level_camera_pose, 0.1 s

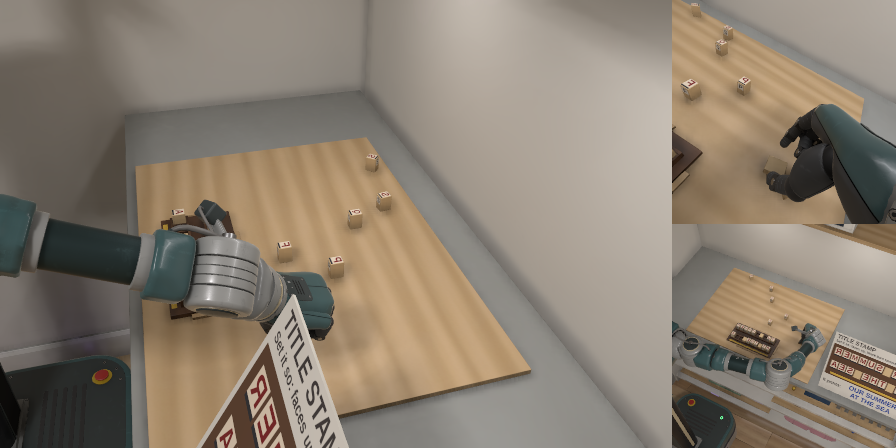R -53 583 593, -16 94 31, 90 1 44, 21, tips 15 21 125, 15 72 125, 6 43 74, -10 40 66, -22 39 60. Base. Camera 643, 1 58 82, 100 -1 0
R487646398484594531590501544021t500500500i500500500m500500500r500500500l500500500 B500500500

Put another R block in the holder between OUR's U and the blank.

R487647398484594531590501544021
